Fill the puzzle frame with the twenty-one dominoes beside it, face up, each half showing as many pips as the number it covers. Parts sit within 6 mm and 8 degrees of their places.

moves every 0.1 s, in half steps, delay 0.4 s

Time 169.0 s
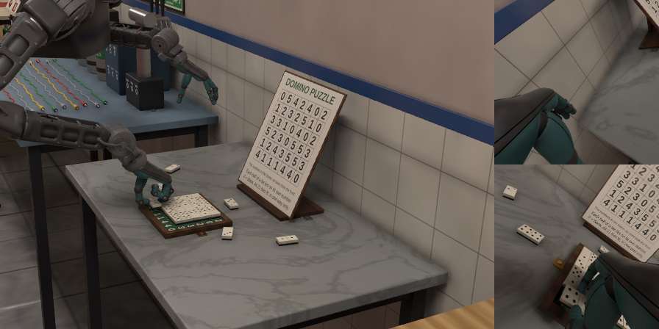C519 R442680679496600499588504547010t517529606i518565608m506545562r490543556e349599629 L459647828500600499400500505096t515512623i521394624m504394625r487393622e351588865

R498502502504500491500
hold
hold
hold
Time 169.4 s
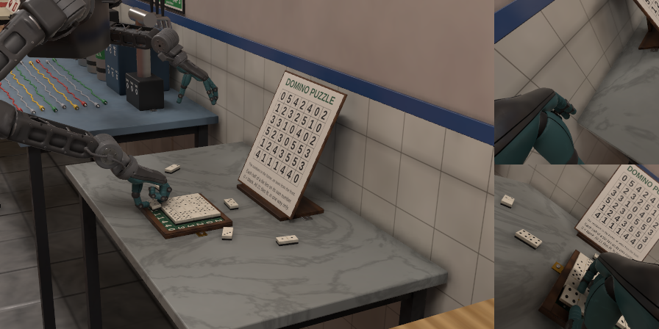C519 R442681680514599508587484546011t517529606i518565608m506545562r490543556e344594629 L459647828500600499400500505096t515512623i521394624m504394625r487393622e351588865

hold
Re510494488
Re518488476
Re522488476
R502500500e520488476
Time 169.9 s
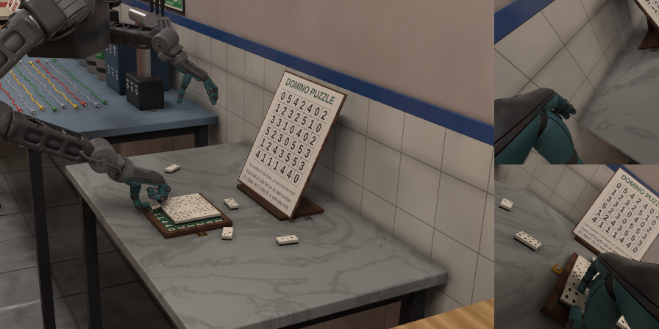C519 R442681680518598510586479546011t517529606i518565608m506545562r490543556e343594629 L459647828500600499400500505096t515512623i521394624m504394625r487393622e351588865

Re521490480
Re519490480
Re519490480
Re521490482
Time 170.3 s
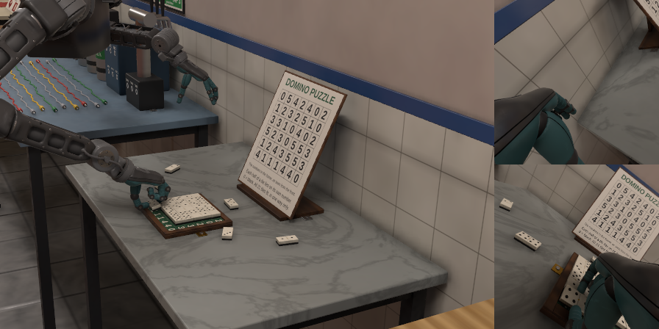C519 R442681680518598510586479546011t517529606i518565608m506545562r490543556e346592625 L459647828500600499400500505096t515512623i521394624m504394625r487393622e351588865

Re521488482
R500500500e521488482
Re521490482
Re523490482
